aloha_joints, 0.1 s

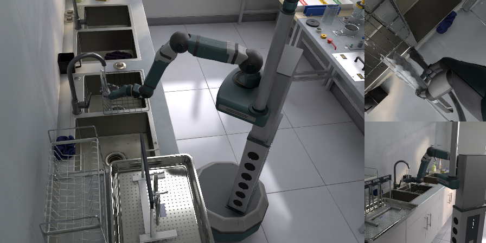R joints -21 73 86 -63 -95, 750 224 137, 96 -28 -4, 27 95 -14, 26, tips 15 26 125, 24 68 125, 6 65 126. Torso joints 772. Base. Camera -214 1374 1376, 28 -65 -71, -89 -45 7
[-0.362, 1.279, 1.506, -1.097, -1.663, 0.27, 0.015, 0.026, 0.125, 0.024, 0.068, 0.125, 0.006, 0.065, 0.126, 0.772, 0.000, 0.000, 0.000]

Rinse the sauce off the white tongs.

[-0.362, 1.279, 1.507, -1.097, -1.663, 0.12, 0.015, 0.028, 0.125, 0.024, 0.068, 0.125, 0.006, 0.062, 0.125, 0.772, 0.000, 0.000, 0.000]
